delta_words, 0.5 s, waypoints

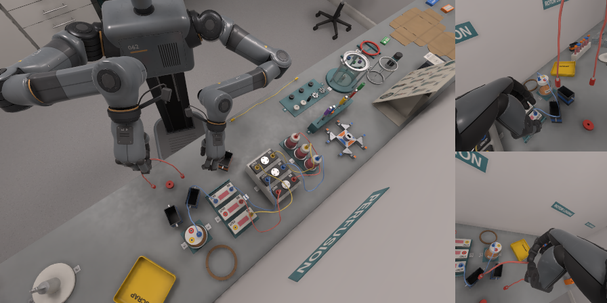R -181 541 200, 0 100 -1, 0 -1 -100, 0, tips 18 37 108, 24 50 110, 6 44 65, -13 42 58. L -41 736 285, -30 95 -8, -28 -1 96, 32, tips 17 -22 123, 26 -71 124, 6 -71 124, -13 -40 67. Base. Camera 1780, 5 92 40, 100 -6 0

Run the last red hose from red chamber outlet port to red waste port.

R right 0 ccw 1t500505497i499494496m500500500r500500500 L left 4 up 1 near 5 open 1t500501500i500499500m500500500r500500500 B500500500
